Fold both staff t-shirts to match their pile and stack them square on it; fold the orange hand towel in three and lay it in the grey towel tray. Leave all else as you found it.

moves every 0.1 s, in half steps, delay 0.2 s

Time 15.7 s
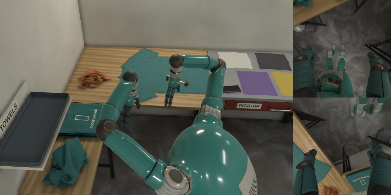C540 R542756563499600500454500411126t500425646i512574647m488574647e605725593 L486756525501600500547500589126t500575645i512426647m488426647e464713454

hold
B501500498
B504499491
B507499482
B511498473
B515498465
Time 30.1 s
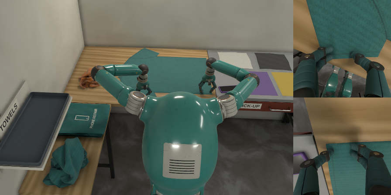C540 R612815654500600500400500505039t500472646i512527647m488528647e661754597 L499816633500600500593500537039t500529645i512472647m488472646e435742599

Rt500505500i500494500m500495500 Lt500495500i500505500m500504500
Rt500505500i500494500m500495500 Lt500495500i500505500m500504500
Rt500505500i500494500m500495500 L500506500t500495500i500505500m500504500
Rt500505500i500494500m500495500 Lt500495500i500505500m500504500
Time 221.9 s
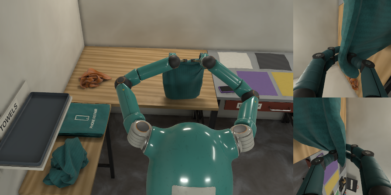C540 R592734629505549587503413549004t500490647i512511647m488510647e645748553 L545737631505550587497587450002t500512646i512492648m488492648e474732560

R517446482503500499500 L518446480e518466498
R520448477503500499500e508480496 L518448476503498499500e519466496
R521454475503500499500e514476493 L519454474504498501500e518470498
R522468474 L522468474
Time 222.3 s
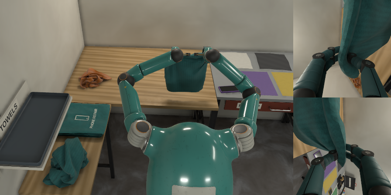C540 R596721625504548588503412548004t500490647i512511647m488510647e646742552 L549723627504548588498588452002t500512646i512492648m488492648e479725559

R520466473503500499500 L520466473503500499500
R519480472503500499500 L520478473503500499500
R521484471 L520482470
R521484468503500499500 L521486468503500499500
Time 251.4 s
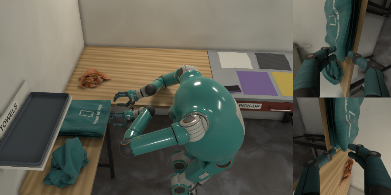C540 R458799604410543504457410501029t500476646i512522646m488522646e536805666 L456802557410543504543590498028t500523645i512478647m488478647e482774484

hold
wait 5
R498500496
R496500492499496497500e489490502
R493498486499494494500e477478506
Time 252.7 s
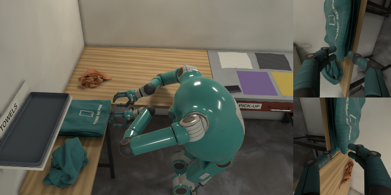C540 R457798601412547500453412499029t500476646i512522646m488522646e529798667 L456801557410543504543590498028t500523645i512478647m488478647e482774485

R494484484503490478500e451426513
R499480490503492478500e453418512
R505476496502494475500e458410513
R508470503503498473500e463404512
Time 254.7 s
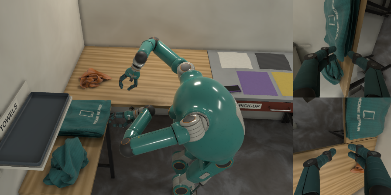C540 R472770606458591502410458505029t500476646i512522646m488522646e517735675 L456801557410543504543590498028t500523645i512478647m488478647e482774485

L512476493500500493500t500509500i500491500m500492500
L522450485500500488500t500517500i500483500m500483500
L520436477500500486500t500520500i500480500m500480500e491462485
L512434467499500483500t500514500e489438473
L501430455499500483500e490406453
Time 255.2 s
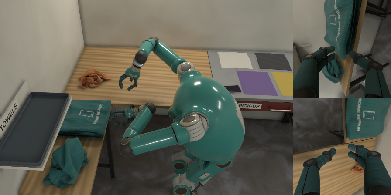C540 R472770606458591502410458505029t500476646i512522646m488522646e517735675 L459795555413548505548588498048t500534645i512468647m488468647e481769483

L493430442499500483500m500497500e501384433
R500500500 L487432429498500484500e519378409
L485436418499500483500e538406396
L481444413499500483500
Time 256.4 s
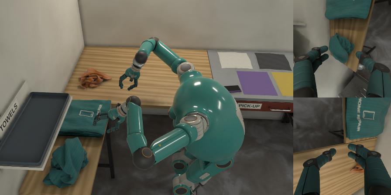C540 R472770606458591502410458505029t500476646i512522646m488522646e517735675 L445766509432573503573568496069t500544645i512457647m488457647e505736436

hold
L498500499
hold
L500504500t500496500i500504500m500504500
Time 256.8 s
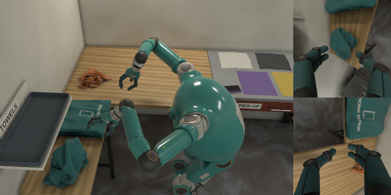C540 R472770606458591502410458505029t500476646i512522646m488522646e517735675 L442765504433574504574567496069t500544645i512457647m488457647e507736433

L501520496501500506500t500494500i500505500m500505500
L499538490501500513500t500497500i500503500m500503500
L494550487500500519500t500492499i500506499m500506499
L492554487500500522500t500501500i500501500m500501500
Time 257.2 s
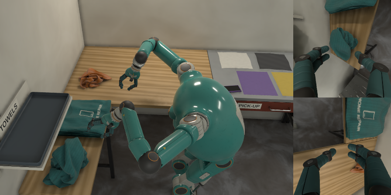C540 R472770606458591502410458505029t500476646i512522646m488522646e517735675 L442771503429570504570572497062t500540645i512461647m488461647e509738432

L489556488502500523500t500501500
L485556490502500523500i500498500m500498500
L483552493501500520500
L476548496500500514500i500499500m500499500
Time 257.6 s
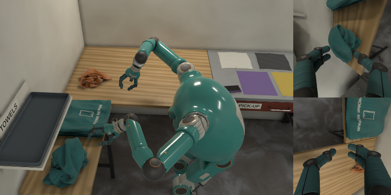C540 R472770606458591502410458505029t500476646i512522646m488522646e517735675 L439781501419559504559581497060t500539645i512462647m488462647e512745428

L465542499
L455538499
L450532503
L448528502e479516517
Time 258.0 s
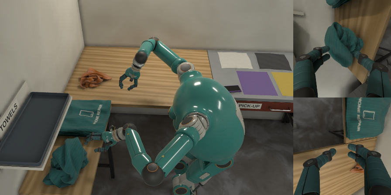C540 R472770606458591502410458505029t500476646i512522646m488522646e517735675 L431791500416553504553585497061t500540645i512461647m488461647e510752429

L451522501
L456514502
L474508502
hold
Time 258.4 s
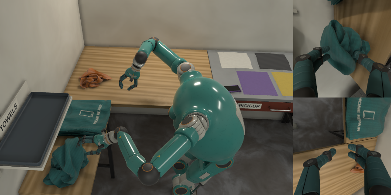C540 R472770606458591502410458505029t500476646i512522646m488522646e516735675 L421795501416554504554584497061t500540645i512461647m488461647e506755433

L500500500
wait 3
Lt500497500i500503500m500503500
Lt500495500i500505500m500505500
hold
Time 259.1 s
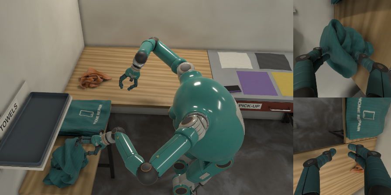C540 R472770606458591502410458505029t500476646i512522646m488522646e517735675 L420796501416553504553585497059t500539645i512462647m488462647e506756433

Lt500495500i500505500m500505500
Lt500495500i500505500m500505500
Lt500495500i500505500m500505500
Lt500495500i500505500m500505500
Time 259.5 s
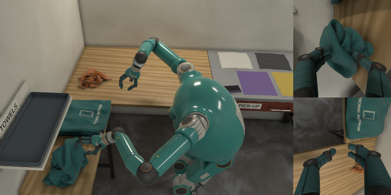C540 R472770606458591502410458505029t500476646i512522646m488522646e517735675 L420796501416553504553585497049t500534645i512467647m488467647e506756433

Lt500495500i500505500m500505500
Lt500495500i500505500m500505500
Lt500495500i500505500m500505500
Lt500495500i500505500m500505500
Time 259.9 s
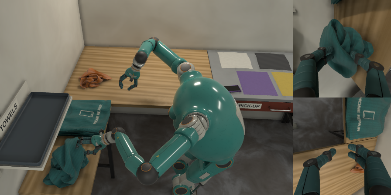C540 R472770606458591502410458505029t500476646i512522646m488522646e517735675 L420796501416553504553585497038t500528645i512472647m488473647e506756433

Lt500495500i500505500m500505500
Lt500495500i500505500m500505500
Lt500495500i500505500m500505500
Lt500495500i500505500m500505500
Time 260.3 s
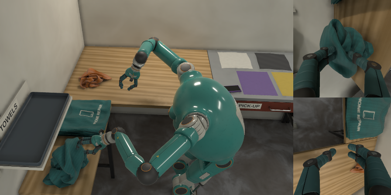C540 R472770606458591502410458505029t500476646i512522646m488522646e517735675 L420796501416553504553585497025t500521645i512479647m488479647e506756433

Lt500495500i500505500m500505500
Lt500495500i500505500m500505500
Lt500495500i500505500m500505500
Lt500495500i500505500m500505500
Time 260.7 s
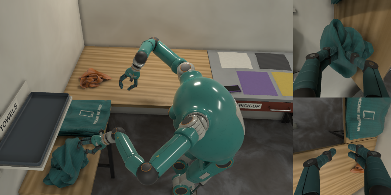C540 R472770606458591502410458505029t500476646i512522646m488522646e517735675 L420796501416553504553585497014t500516645i512484647m488484647e506756433

Lt500495500i500505500m500505500
Lt500495500i500506500m500505500
Lt500495500i500506500m500505500
Lt500495500i500506500m500506500
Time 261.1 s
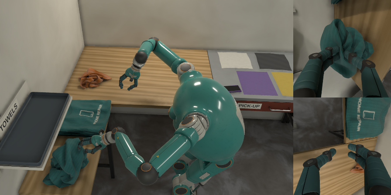C540 R472770606458591502410458505029t500476646i512522646m488522646e517735675 L420796501416553504553585497005t500511646i512488647m488489647e506756433

Lt500494499i500507499m500506499
Lt500493499i500508499m500507499
Lt500498499i500508499m500508499
Li500504499m500506499
Lt500487494i500511495m500510495
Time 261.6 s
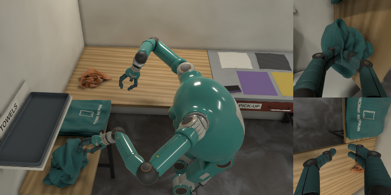C540 R472770606458591502410458505029t500476646i512522646m488522646e517735675 L420796501416553504553585497001t500510647i512492649m488492648e506756433

Lt500476488i500518491m500516491
Lt500469482i500524487m500522487
Lm500522488
Lt500472483
Li500522488
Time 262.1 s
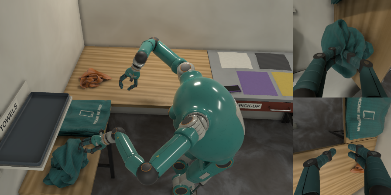C540 R472770606458591502410458505029t500476646i512522646m488522646e517735675 L420796501416553504553585497000t500508646i512494648m488493647e506756433

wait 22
L500496500
L506478499
L512460496501500503500
L516448494
L517442492501500503500
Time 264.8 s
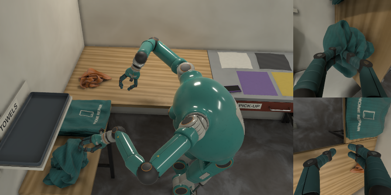C540 R472770606458591502410458505029t500476646i512522646m488522646e517735675 L422791501415553504553585498000t500508646i512494648m488493647e507754432

L518436490
L520434492501500503500e518458488
L522430493499500504500
L524428492499500504500
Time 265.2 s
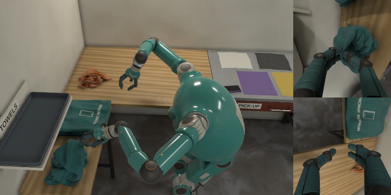C540 R472770606458591502410458505029t500476646i512522646m488522646e517735675 L425778499414551505551586498000t500508646i512494648m488493647e510746430

L528428490499500504500
L531422489501500506500
L534418489500500507500
L537418488500500507500
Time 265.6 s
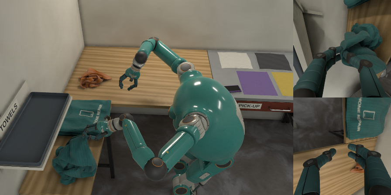C540 R472770606458591502410458505029t500476646i512522646m488522646e517735675 L431762497412548505548588498000t500508646i512494648m488493647e515738427

L537416488500500507500
L534414489500500507500
L531412489500500507500
L527410492502500508500e527466496
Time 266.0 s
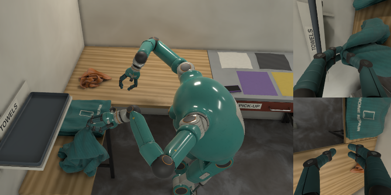C540 R472770606458591502410458505029t500476646i512522646m488522646e517735675 L439744494410543505543590497000t500508646i512494648m488493647e522731424

L523408494501500510500e521470497
L520408494501500510500e509480501
L518408495501500510500
L516408494501500510500
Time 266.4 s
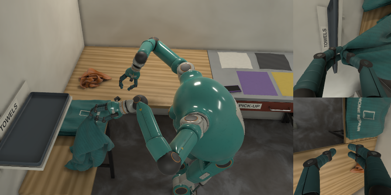C540 R472770606457590502410457505029t500476646i512522646m488522646e517735675 L445721493407536505536593498000t500508646i512494648m488493647e526725424

L517410497501500510500
L517410497501500510500
L516412498501500510500
L516416498501500510500
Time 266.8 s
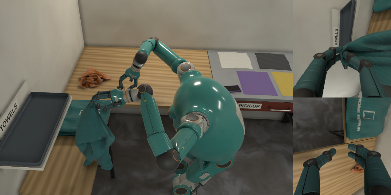C540 R472770606458591502410458505029t500476646i512522646m488522646e517735675 L448704492405530505530595498000t500508646i512494648m488493647e524722426

L514420500501500510500e483480518
L513424499501498510500e485476519
L513426499501498510500
L513430499501500510500
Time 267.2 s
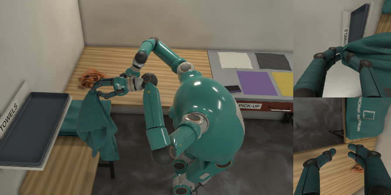C540 R472770606458591502410457505029t500476646i512522646m488522646e517735675 L451685492403523505523597499000t500508646i512494648m488493647e520718430

L510436499501500510500
L510438499501500510500
L510444499502500508500
L510452499500500507500
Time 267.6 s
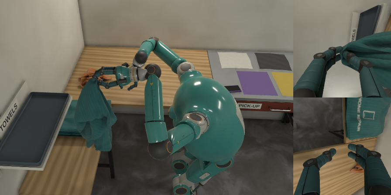C540 R472770606458591502410458505029t500476646i512522646m488522646e517735675 L453671492402516506516599499000t500508646i512494648m488493647e517714434

L506470499
hold
hold
hold
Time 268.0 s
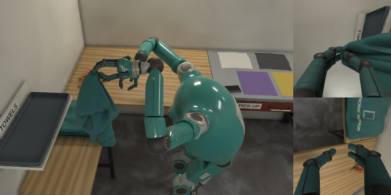C540 R472770606458591502410458505029t500476646i512522646m488522646e517735675 L454665491401514506514599499000t500508646i512494648m488493647e515711437

hold
R500500500
hold
hold
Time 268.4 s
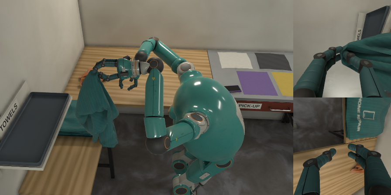C540 R472770606458591502410458505029t500476646i512522646m488522646e517735675 L454665491401514506514599499000t500508646i512494648m488493647e515711437

hold
hold
hold
hold
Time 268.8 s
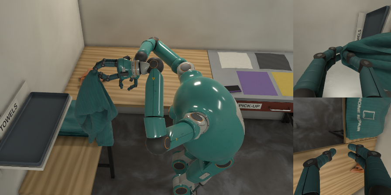C540 R472770606458591502410458505029t500476646i512522646m488522646e517735675 L454666491401514506514599499000t500508646i512494648m488493647e515711436

hold
hold
hold
hold
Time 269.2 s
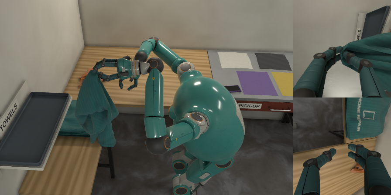C540 R472770606458591502410458505029t500476646i512522646m488522646e517735675 L454666491401514505514599499000t500508646i512494648m488493647e515711436

hold
hold
hold
hold
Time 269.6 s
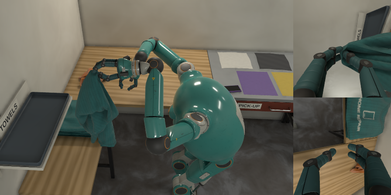C540 R472770606458591502410458505029t500476646i512522646m488522646e517735675 L454666491401514505514599499000t500508646i512494648m488493647e515711436

hold
hold
hold
hold
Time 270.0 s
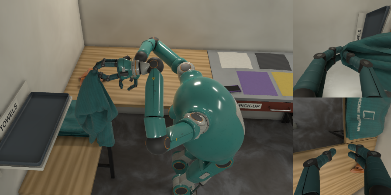C540 R472770606458591502410458505029t500476646i512522646m488522646e517735675 L454666491401514506514599499000t500508646i512494648m488493647e515711436

hold
hold
hold
hold
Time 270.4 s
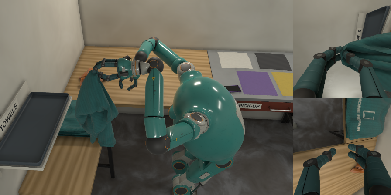C540 R472770606458591502410458505029t500476646i512522646m488522646e517735675 L454666491401514506514599499000t500508646i512494648m488493647e515711436

hold
hold
hold
hold
hold
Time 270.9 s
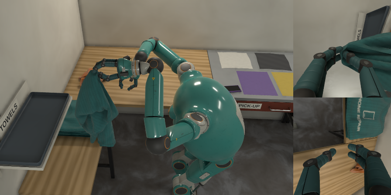C540 R472770606458591502410458505029t500476646i512522646m488522646e517735675 L454666491401514505514599499000t500508646i512494648m488493647e515711436

L501498503
L505494522500506500500
L508490546502512501500
L511486563501516503500e483484525
L512484573499520502500e483480529
L515482579500522500500
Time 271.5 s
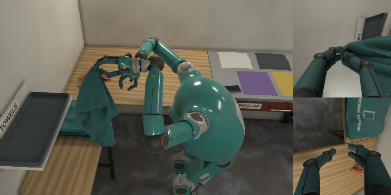C540 R472770606458591502410458505029t500476646i512522646m488522646e517735675 L456663502402513514513599498000t500508646i512494648m488493647e513709440

L514482584500524500500
L515482586500524500500
L513482585500524500500
L514482581501522503500
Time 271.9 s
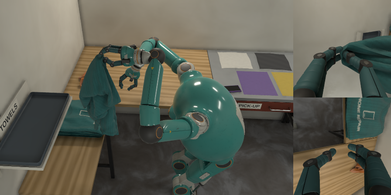C540 R472770606458591502410458505029t500476646i512522646m488522646e517735675 L459660518405514529513599496000t500508646i512494648m488493647e507705449

L514482574501520503500
L512484565500518500500
L508488553500514500500e493486529
L505494532500508500500
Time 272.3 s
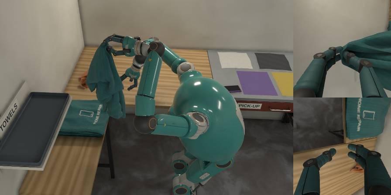C540 R472770606458591502410458505029t500476646i512522646m488522646e516735675 L462656536411514544512599494000t500508646i512494648m488493647e502702458

hold
hold
hold
hold
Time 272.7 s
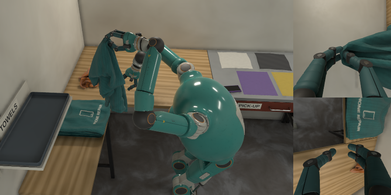C540 R472770606458591502410458505029t500476646i512522646m488522646e516735675 L462656539412514546512599494000t500508646i512494648m488493647e502701460

B500500499
B499502495
B497504489
B495507481
